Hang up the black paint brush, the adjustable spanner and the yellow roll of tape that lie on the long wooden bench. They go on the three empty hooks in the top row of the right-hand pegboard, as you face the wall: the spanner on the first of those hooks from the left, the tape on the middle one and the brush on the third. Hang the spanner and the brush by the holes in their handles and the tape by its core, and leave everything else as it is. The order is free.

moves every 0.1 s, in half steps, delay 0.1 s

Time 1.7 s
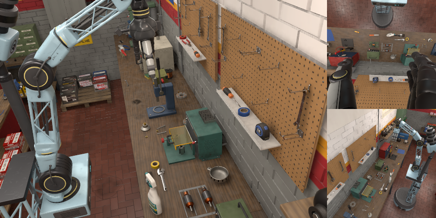C532 R476612509501600500480500598152t500408676i530590678m500590678r470590678e378603490

hold
R501514511500502500500t500503500i500497500m500497500r500497500
R503534528500508500500t500507500i500493500m500493500r500493500
R504556547499512498500t500510500i500490500m500490500r500490500
R505572563499516498500t500510499i500490499m500490499r500490499
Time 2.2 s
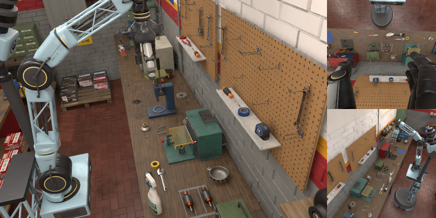C532 R476617512501600500484500599148t500413677i530584679m500584679r470584679e377602490

R505588571501520497500t500509499i500490499m500490499r500490499
R507600580501522497500t500507500i500490500m500490500r500490500
R509606583500522496500t500506500i500490500m500490500r500490500
R508608586501522497500t500507500i500490500m500490500r500490500
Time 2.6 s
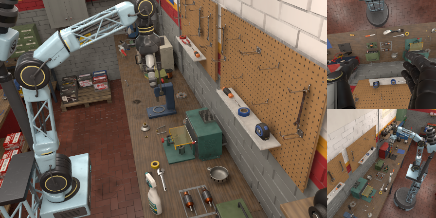C532 R477635527502600499498501600124t500424676i530571678m500571678r470571678e373602491

R506608585502522499500t500507500i500489500m500489500r500489500
R503608584502522499500t500508499i500489500m500489500r500489500
R500608583501522502500t500509499i500489500m500489500r500489500
R497608582502520504500t500509500i500495500m500495500r500495500
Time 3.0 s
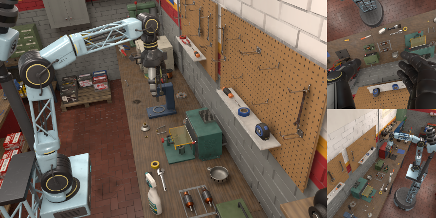C532 R479657544502600498514501599102t500432676i530557678m500557678r470557678e374602493

R495610581501520506500t500509500i500496500m500496500r500496500
R494610580501520506500t500510500
R488610578499520507500t500506500i500494500m500494500r500494500
R484610578500520509500t500499500i500499500m500499500r500499500
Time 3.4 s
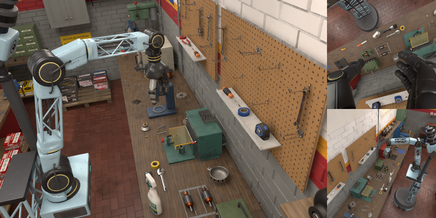C532 R478679561497600498528503596086t500442676i530552678m500552678r470552678e382604498

R479610576500520509500t500501500i500501500m500501500r500501500
R478610575500520509500t500504500i500501500m500501500r500501500
R475610574498522510500t500503500i500501500m500501500r500501500
R471608575498522510500
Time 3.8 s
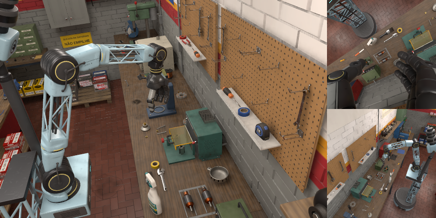C532 R473702576490599497541507591083t500445676i530551678m500551678r470551678e391607506

R471608578497524508500
R467604580499526507500
R464604579498528505500
R465602581496528502500
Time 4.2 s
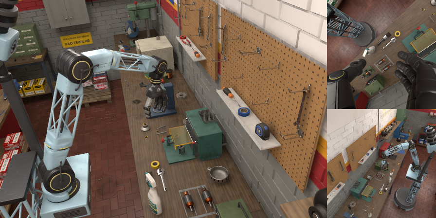C532 R467724592483599497556512582083t500445676i530552678m500552678r470551678e401613517

R465604581497528499500
R468604582496530497500
R469604579497530495500
R471606578498530492500
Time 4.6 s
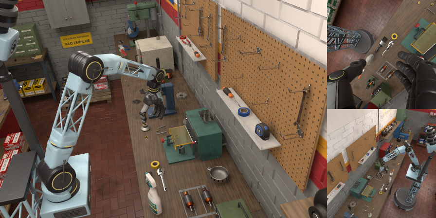C532 R460745609482598497572515568083t500445676i530552678m500552678r470552678e408620530

R470608576500530491500
R471610571499530489500
R476614566500528487500e493548582
R477618561502526486500e487552583
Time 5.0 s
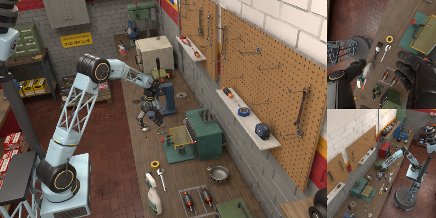C532 R454767624487599498585512551083t500445676i530552678m500552678r470552678e410630546

R480622553502524486500e488556581
R484626544502520486500
R491628534503516487500
R492632529503512489500
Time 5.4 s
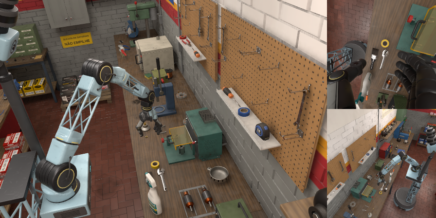C532 R451792634496600499593505537083t500445676i530552678m500552678r470552678e409642563

R494632523503508492500
R495634521502506495500
R500634518503504496500
R498634514502504499500
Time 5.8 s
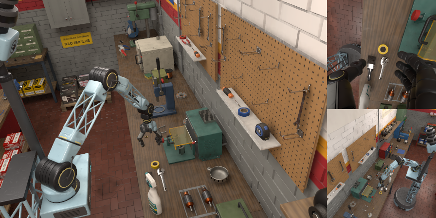C532 R449820639499600499595501532083t500445676i530552678m500552678r470552678e410658577

R501624511
R501608506502502499500
R502586504
R501562502
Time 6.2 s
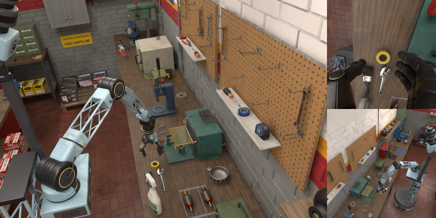C532 R449844642499600499595501530083t500445676i530552678m500552678r470552678e414677586

R502540499
R502520499
R502508499502500499500
hold
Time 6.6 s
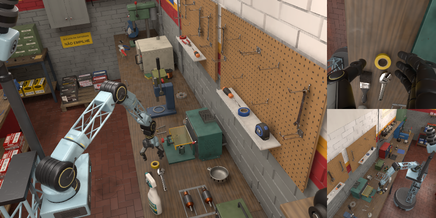C532 R449851642500600499595500530083t500445676i530552678m500552678r470552678e416685589

hold
hold
R507508487
R513516477
R517528471
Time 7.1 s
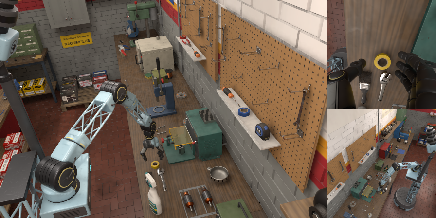C532 R450852640500600500595500530083t500445676i530552678m500552678r470552678e416685589

R515534477
R508542485
R504542494
R499536498
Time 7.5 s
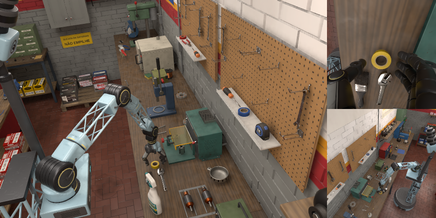C532 R452860636500600500595500530083t500445676i530552678m500552678r470552678e420690588

R500524500
R499512498
hold
hold
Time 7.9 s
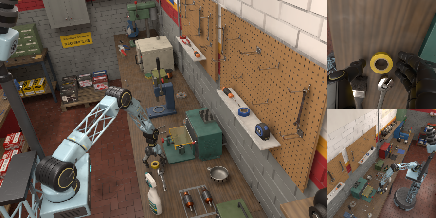C532 R452864636500600500595500530083t500445676i530552678m500552678r470552678e420694589

Rt500503500i500496500m500496500r500496500
Rt500507500i500493500m500493500r500493500
Rt500510500i500490500m500490500r500490500
Rt500511500i500489500m500489500r500489500
R500500500t500512500i500489500m500489500r500489500
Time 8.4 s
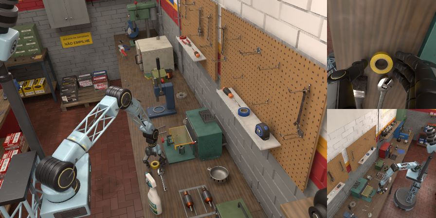C532 R452864636500600500595500530068t500452676i530544678m500544678r470544678e420694589

Rt500503500i500499500m500499500r500499500
Rt500508498i500496499m500496499r500496499
Rt500519495i500491498m500489498r500491498
Rt500530490i500484496m500482496r500484496
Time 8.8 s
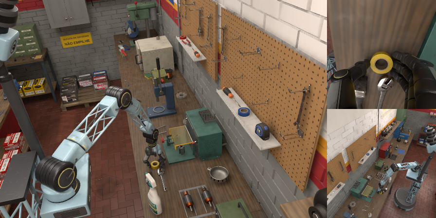C532 R452864636500600500595500530056t500460676i530537677m500539678r470537677e420694589

Rt500529491i500487497m500480496r500487497
Rt500529491i500487498m500472494r500489498
Ri500486497m500470493r500492499
Rt500527492r500493499
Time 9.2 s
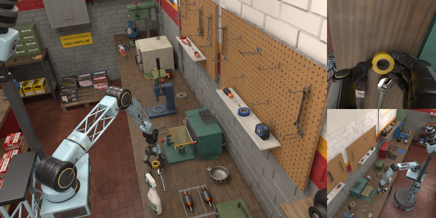C532 R452864636500600500595500530053t500465674i530530677m500542678r470526676e420694589

Rt500525492i500488497m500472494r500495499
Rt500523493i500490497m500474494r500496499
Rt500521495i500491498m500476495r500498500
R500492500t500520495i500492498e502494499
R500480500t500519495e502480499
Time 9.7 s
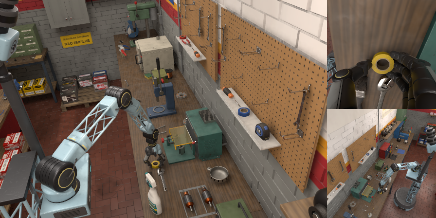C532 R452864636500600500595500530054t500464675i530530677m500541678r470526676e420694589

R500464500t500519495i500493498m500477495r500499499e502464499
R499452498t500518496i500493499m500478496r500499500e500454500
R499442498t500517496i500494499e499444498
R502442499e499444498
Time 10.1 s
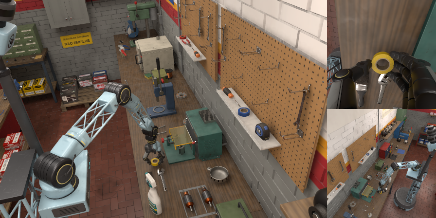C532 R452856636500600500595500530054t500464675i530530677m500541678r470526676e420688589

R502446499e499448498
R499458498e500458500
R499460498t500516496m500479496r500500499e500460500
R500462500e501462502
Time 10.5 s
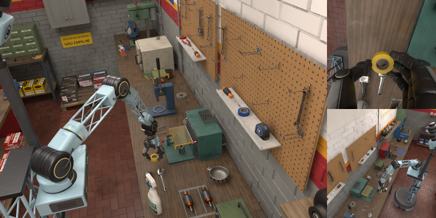C532 R452846636500600500595500530054t500464675i530529677m500541679r470526676e420677589

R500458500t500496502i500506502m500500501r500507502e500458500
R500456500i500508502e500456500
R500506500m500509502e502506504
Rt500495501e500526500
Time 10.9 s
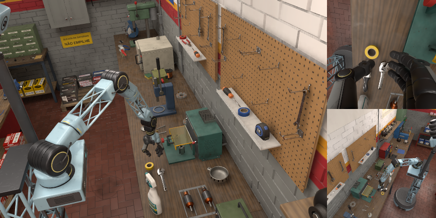C532 R452838637500600500595500530039t500468675i530531678m500531678r470532678e420669589

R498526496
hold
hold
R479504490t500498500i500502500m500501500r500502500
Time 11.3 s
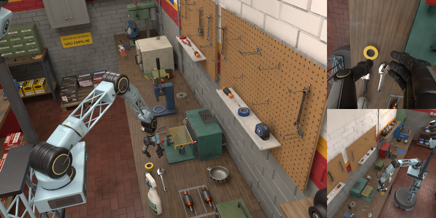C532 R452842637500600500595500530044t500465676i530533678m500533678r470532678e420672589

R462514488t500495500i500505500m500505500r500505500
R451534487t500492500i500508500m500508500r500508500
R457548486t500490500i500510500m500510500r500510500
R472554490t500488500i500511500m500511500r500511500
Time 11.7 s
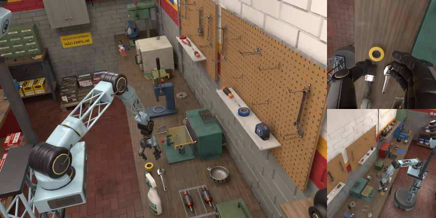C532 R445846634500600500595500530055t500460676i530539678m500539678r470538678e418673590

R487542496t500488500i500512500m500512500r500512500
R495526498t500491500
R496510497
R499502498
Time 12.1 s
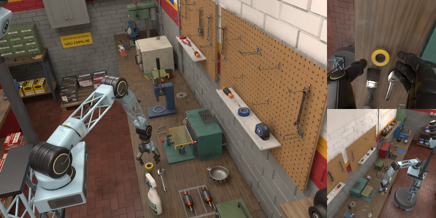C532 R442854634500600500595500530080t500448676i530551678m500551678r470551678e417679593

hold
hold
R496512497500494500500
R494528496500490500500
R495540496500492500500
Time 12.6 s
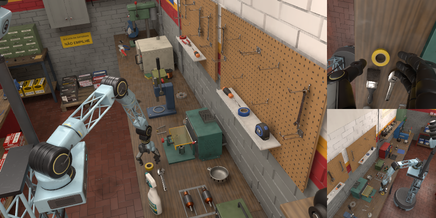C532 R442855633500600500595500531082t500446676i530552678m500552678r470552678e417680593

R500540500
R500534500
R499522498
R500510500
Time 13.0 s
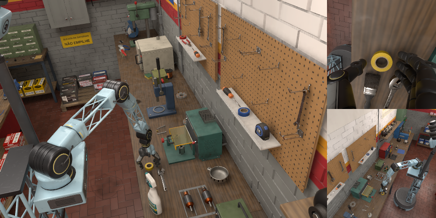C532 R441863633500600500594500535082t500446676i530552678m500552678r470552678e418687594

hold
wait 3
Rt500502500i500498500m500498500r500498500
Rt500505500i500495500m500495500r500495500
Rt500508500i500491500m500491500r500491500
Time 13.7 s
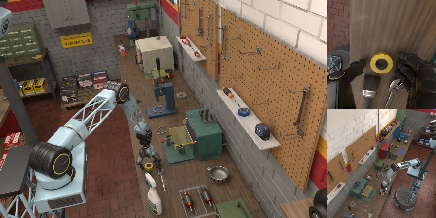C532 R441864633500600500594500535082t500446676i530552678m500552678r470551678e418688594

Rt500511500i500489500m500490500r500490500
Rt500512500i500489500m500489500r500489500
Rt500512500i500489500m500489500r500489500
Rt500508498i500496499m500495499r500495499
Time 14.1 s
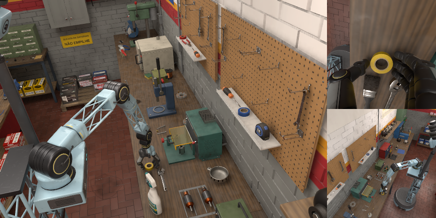C532 R441864633500600500594500535060t500457676i530540678m500541678r470541678e418688594

Rt500518495i500493498m500490498r500492498
Rt500529491i500488497m500483496r500488497
Rt500528490i500488497m500479495r500488497
Rt500529490i500486497m500470493r500488497
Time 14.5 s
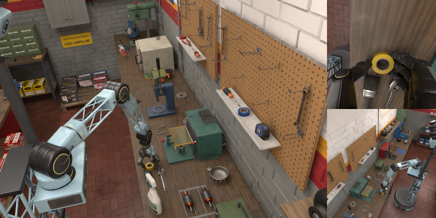C532 R441864633500600500594500535055t500465675i530531676m500543678r470530676e418688594

Rt500527491r500491498
Rt500525493i500487498m500471494r500492499
Rt500523493i500489498m500472494r500494499
Rt500522494i500490498m500474495r500495499
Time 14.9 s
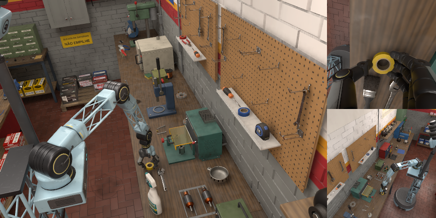C532 R441864633500600500594500535054t500465675i530530677m500542678r470527676e418688594

Rt500520494i500492498m500478496r500497499
R499496498t500518495i500493498r500498499e504496498
R499482498t500517496i500494499r500499500e504482498
R502464499t500516496e502464499
R502450499e500452500
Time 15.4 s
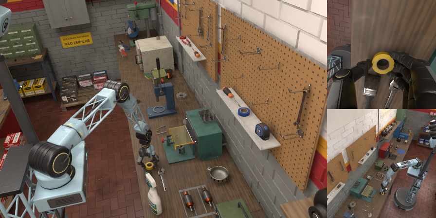C532 R441862633500600500594500535054t500464675i530530677m500542679r470527676e418687594

R500446500t500516496e500448500
R500452500i500495499m500479496e500452500
R500464500t500515497r500499500e500464500
R499482498e502480499
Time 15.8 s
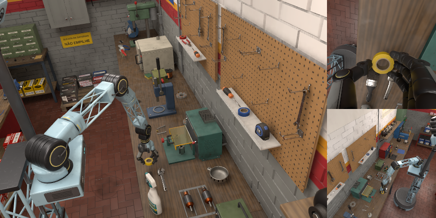C532 R441851633500600500594500535054t500464675i530530677m500542679r470527677e418677594

Re502494499
hold
Rt500514497i500496499m500480497r500501500
Rm500481496
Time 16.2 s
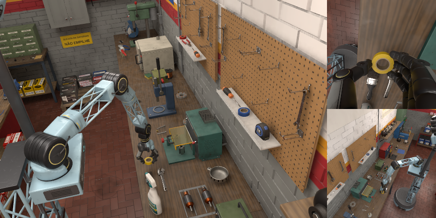C532 R441850633500600500594500535055t500464676i530530677m500542679r470527677e418675594

Rt500513497
R500488500i500497499
R502464499
R502434499
R503408496
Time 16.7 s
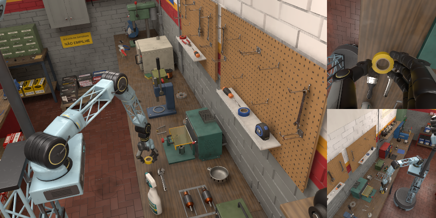C532 R441848633500600500594500535055t500463676i530530677m500542679r470528677e418672594

R504388495500502500500
R510374493500504500500
R512364492498504501500
R515360490498506501500
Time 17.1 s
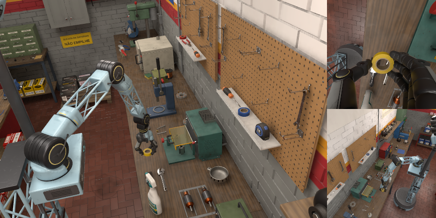C532 R442826632501600501594499533055t500463676i530530677m500542679r470528677e416653589

R517360489498508501500
R518360486498508501500
R521360485496510500500
R527362482495514496500
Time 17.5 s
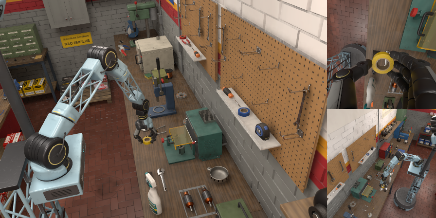C532 R445798630501600501596499529055t500463676i530530677m500542679r470528677e413630580

R530366480496520493500
R536368475497524490500
R545370470498526488500
R551372464500528487500
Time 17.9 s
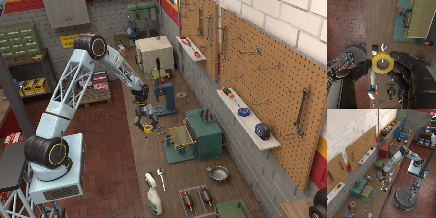C532 R451771626505600499599495516055t500463676i530530677m500542679r470528677e404611570

R555376463503532487500
R559378461506534486500
R564380458509534486500
R565380455511534487500
